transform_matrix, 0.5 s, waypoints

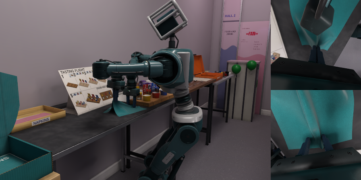R 298 -97 853, 0 0 -100, 93 -36 0, 40. L 363 56 924, 3 9 -100, -91 41 1, 2. Base. Camera -78 1413 1263, 22 -96 -19, -97 -23 0
right matrix: 0.360 0.933 -0.001 0.298 0.933 -0.360 -0.003 -0.097 -0.003 0.000 -1.000 0.853; gripper: 0.040
left matrix: -0.409 -0.912 0.028 0.363 -0.908 0.410 0.091 0.056 -0.094 0.011 -0.995 0.924; gripper: 0.002
base: 0.000 0.000 0.000

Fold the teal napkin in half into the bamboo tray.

right matrix: 0.361 0.933 -0.009 0.296 0.933 -0.361 0.000 -0.097 -0.003 -0.009 -1.000 0.849; gripper: 0.026
left matrix: -0.409 -0.912 0.028 0.363 -0.908 0.410 0.091 0.056 -0.094 0.012 -0.995 0.924; gripper: 0.000
